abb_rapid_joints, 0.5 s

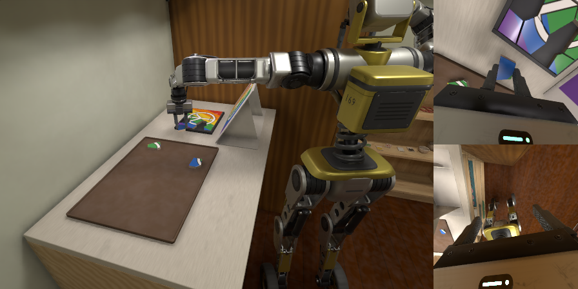R joints 110 33 -65 110 -60 116 -93, 321 -117 1258, 0 0 -100, 0 -100 0, 110. L joints 38 92 -62 78 -83 67 -14, 314 607 915, 0 0 -100, 2 -100 0, 32. Torso joints 483. Base. Camera -667 501 1441, 84 -5 -54, -6 -100 0
T_ROB_R: MoveAbsJ [109.6,33.5,-65.2,109.7,-59.6,115.8,-92.8], vmax, fine, tool0;
T_ROB_R: g_MoveTo 110.0;
T_ROB_L: MoveAbsJ [38.0,91.7,-62.1,77.8,-83.1,66.9,-13.6], vmax, fine, tool0;
T_ROB_L: g_MoveTo 31.8;
Set_torso [483.3];
Set_base [0.0,0.0,0.0];

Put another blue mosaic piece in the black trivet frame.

T_ROB_L: MoveAbsJ [39.2,87.2,-58.4,86.1,-91.0,70.7,53.1], vmax, fine, tool0;
T_ROB_L: g_MoveTo 23.0;
Set_base [-0.2,0.0,0.0];
